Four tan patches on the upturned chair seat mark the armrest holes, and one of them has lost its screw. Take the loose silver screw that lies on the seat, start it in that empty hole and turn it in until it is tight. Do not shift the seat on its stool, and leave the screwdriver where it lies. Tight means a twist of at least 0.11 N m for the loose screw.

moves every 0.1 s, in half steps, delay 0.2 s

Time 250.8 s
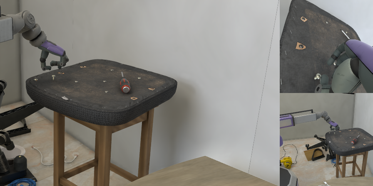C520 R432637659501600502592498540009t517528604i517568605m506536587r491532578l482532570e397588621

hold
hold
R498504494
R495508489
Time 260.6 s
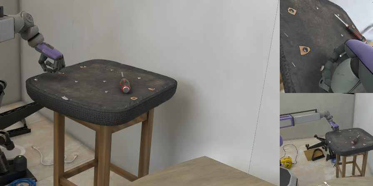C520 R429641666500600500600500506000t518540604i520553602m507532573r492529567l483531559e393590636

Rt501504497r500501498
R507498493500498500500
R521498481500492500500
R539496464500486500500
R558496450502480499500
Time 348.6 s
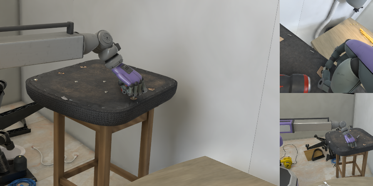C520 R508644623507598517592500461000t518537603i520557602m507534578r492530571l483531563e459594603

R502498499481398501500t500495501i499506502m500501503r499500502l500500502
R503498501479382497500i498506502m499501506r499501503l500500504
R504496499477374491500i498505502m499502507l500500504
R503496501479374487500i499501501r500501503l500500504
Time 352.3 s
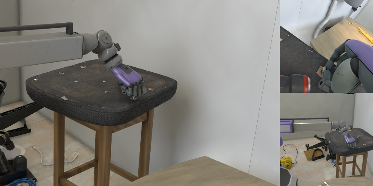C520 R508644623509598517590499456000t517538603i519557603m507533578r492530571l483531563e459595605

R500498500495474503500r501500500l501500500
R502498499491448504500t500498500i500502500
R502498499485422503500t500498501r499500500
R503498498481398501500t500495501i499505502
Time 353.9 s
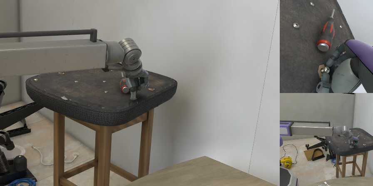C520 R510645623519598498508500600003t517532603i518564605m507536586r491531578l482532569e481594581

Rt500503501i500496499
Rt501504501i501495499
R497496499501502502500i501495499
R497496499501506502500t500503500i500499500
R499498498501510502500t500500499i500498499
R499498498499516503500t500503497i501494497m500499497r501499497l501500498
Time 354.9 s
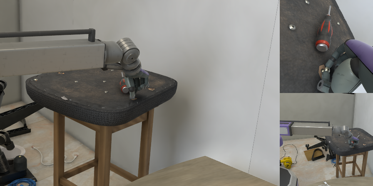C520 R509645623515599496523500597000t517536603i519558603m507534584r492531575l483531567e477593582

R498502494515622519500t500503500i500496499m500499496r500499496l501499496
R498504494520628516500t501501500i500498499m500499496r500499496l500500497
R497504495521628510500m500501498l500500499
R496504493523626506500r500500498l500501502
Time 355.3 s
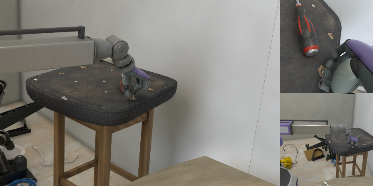C520 R508644623501600499580500560000t517539602i519556602m507533579r492529571l483531562e467593589

R495504496524626501500
R495504496521618496500
R497504495514580496500m500500502r500501500
R498504497505536497500
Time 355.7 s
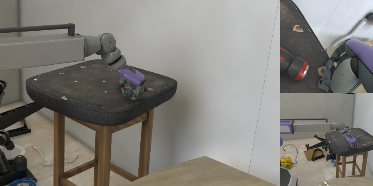C520 R508644623503599515598500479000t518539602i519557602m507533577r492529570l483531562e460594602

hold
hold
hold
R501502497499498503500i500498500
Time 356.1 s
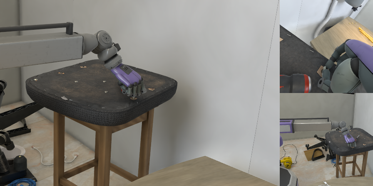C520 R508644623509598517590499455000t519538603i519557602m507533579r492530571l483531563e459595605

R501500497499494503500t500500501i500499500r500499500l500500499
R501498497497486502500t500499500i500501500r500499500l500500499
R501498497494474502500r500501500l500500501
R502498499489450502500t500498500i500502500r500501500l500500501
R502498499485422503500t500498500
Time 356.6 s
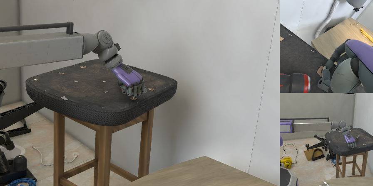C520 R508644623507598516592500461000t519538603i519557602m507533579r492529571l483531562e459594603

R503498498481398501500t500495501i499505501
R502496499479384497500t500497500i499505501
R503496501478376493500
R501496502479374487500i500501501m500501502r500500501l500500502
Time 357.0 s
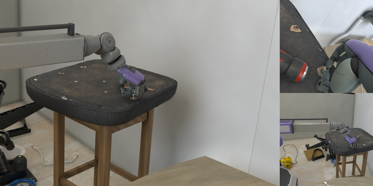C520 R508644622499600507599500515000t519534603i519561603m507533579r492530572l482531563e464593593

R503498501484374484500t499499500i500500501m500501503r499501503
R501498502488376482500t499499501m500501504r499500504l500500502
R501500502492392481500m499501504r499501504l500501502
R501500502497416485500l500501502
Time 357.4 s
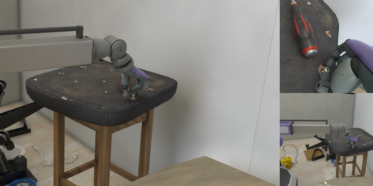C520 R509644622508600494555500584001t518533603i518563604m507534581r492531574l482531565e474593584

R498500501500450493500m500501503r500500502l500501505
R499500498501478497500m500501502
Rm500501502r500500501l500500502
Rm500501501l500500502
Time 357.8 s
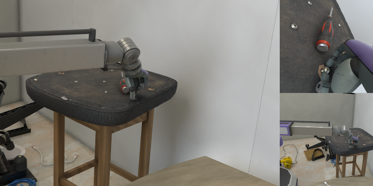C520 R510645623519598498508500600002t518532604i518563604m506535585r491531577l482532568e481593581

hold
Rt500503500i500497500
R497496499500502500500t499505500i500496500
Ri500496500
R499496498501504502500t500503500i500501500
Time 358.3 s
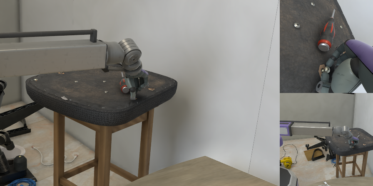C520 R509645623519598499508500600000t518534604i518561604m507536587r491532579l482532570e481594581

R499498498501508502500t501500499i501498499
R499498498499512503500t501503497i501494496m500499497r500499496l501500498
R499498498501522504500t501506495i502490494m500498496l501499496
R501498497502536506500t501507496m500498496r500499496l502499496
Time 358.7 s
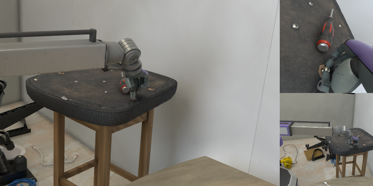C520 R509645623518598498513500599000t518536603i519560604m507536586r491531578l482532570e480593581

R499498496505562511500t501508496i502491496m500498496r500499496l502499496
R499502496508592516500t500504499i500496499m500498496r500499496l501500496
R499502496512614518500t500501501i500498501m500499496r500499496l501500497
R498504494516624516500r500499496l500500498
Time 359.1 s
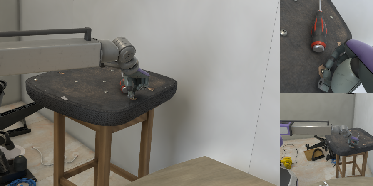C520 R509644623508600496550500587000t518539602i520557602m507533581r491530574l483531564e474593584

R498504494521626513500i500498500l500500501
R497504495523626509500
R495506496524626503500
R495506496522628497500
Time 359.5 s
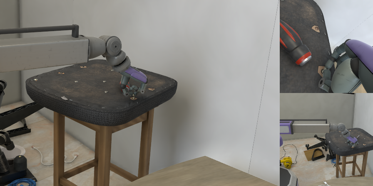C520 R508644623498600507598500522000t518539602i519557602m507533578r491529571l483531562e464593593

R496504498518602495500
R497504499509558496500m500501501r500501499l500501502
R499504498
hold
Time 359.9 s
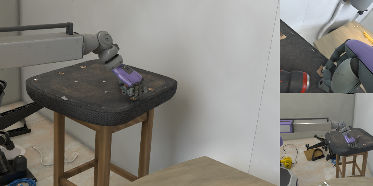C520 R508644623509598518590500456000t517538603i519557603m507533579r491530571l483531563e459595604

hold
R501502497498498501500i500499500r500500499
R501500497498494501500t499500500i500499500r500499500l500500499
R501498497498486501500t500499500i500501500r500499500l500500499
R502498499497474502500r500500499l501500500
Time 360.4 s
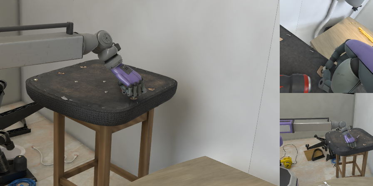C520 R508644623509598517590500456000t517538603i519557603m507534579r491530572l482531563e459594605

R502498499489450502500t500498500i500502500r500501500l500500501
R502498499485424503500t500498500
R502498499481398501500t500494501i499505501
R502496499479382497500t500496500i499505501
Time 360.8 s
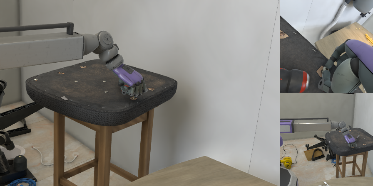C520 R508644623503599514598500479000t517537603i519558602m507534579r492530572l482531563e461594599

R503498501477376491500t500498500i499505502
R503496501479374487500i500502501
R503496501484374484500m500501503r500500502l500500503
R501498502488378482500r500500504l500500505
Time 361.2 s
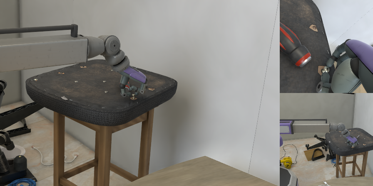C520 R508644622501600498584500555001t517532603i518563604m507534579r492530572l482531563e468593588

R499500503492392481500t500499501m500501503r500501504
R498502501497416485500i499500501m500501503r500501503l500501504
R498500501500450493500m500501503
Rm500501503r500500501l500501502
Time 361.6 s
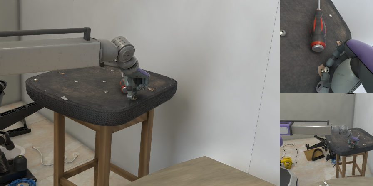C520 R509644623516599496523500597002t517532604i519564604m507535582r492531576l482531568e479593582

R499498498500496500500m500501503
hold
hold
Rt500504500i501496499
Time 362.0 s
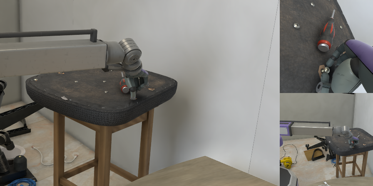C520 R509645623519598498508500600003t517532604i518564605m507536586r492531578l482532570e481593581

R499498498500502500500t500505500i501495499
R499498498501504502500i501495499
R499498498501506502500i500500499
R499496498501510502500t500499499i500498499
R499496498499514503500t501502497i501494497m500499497r500499497l501500499
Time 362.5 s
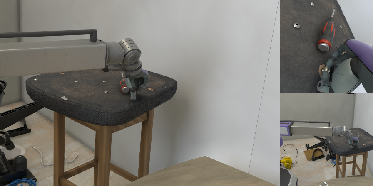C520 R509645623518598498510500600000t517536604i519561605m507536587r492531578l482532570e480594581

R499496498501528504500t501506496i502490495m500498496r500499496l502499496
R499498498503546508500t501507496m500498496r500499496
R498500497506578513500t501508497i502490495m500498496r500499496l502499496
R497502495509606518500t501506498i501494497m500498496r500499496l501499496
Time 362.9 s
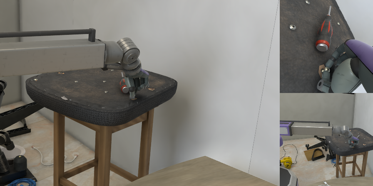C520 R509644623514599496528500596000t518537602i520557603m507535583r492531575l483531567e477593582

R497504495515622519500t501502500i500497500m500499496r500499496l501499496
R497504495520626516500m500499496r500499496l500500498
R497504495523626509500m500500498r500500497l500501500
R495504496522626504500
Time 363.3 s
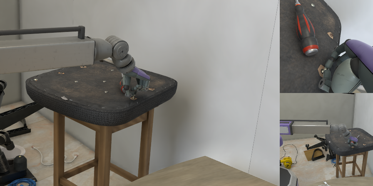C520 R508644623499600500586500551000t517539602i520556602m507533578r492529571l483530562e467593589

R495506496523626499500
R495506496522620497500i500497499m500501501r499500500l500500502
R496504498514580496500
R499504498506536498500
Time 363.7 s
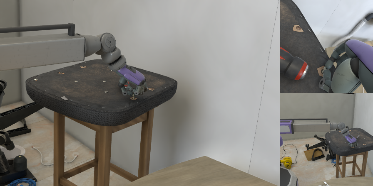C520 R508644623503599514598500479000t517539603i520557603m507533578r492530570l483531562e460594602

hold
R501504497500502500500
hold
hold
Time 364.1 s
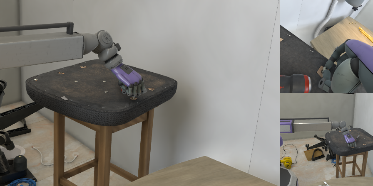C520 R508644623509598518590500456000t517538603i520557603m507534578r491530571l482531563e459595605

R499502498500496500500t500501499i500499499
R499500498498492501500t500500501i500499500r500500499l500500499
R501500497497486502500t500499500i500501500r500500499l500500499
R501498497495476503500r500500501l500500501
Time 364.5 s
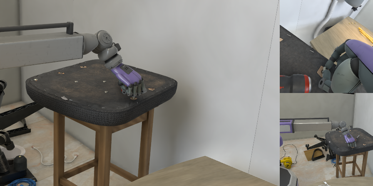C520 R508644623509598517590499457000t517538603i519557603m507534578r491530571l482531563e459594605

R501498497492450503500t500498500i500501500r500500501l500500501
R501498497487424502500t500498500i500502501
R503498498481398501500t500495501i499506502
R503498501477382498500i499507502m500501503r500501503l500501502
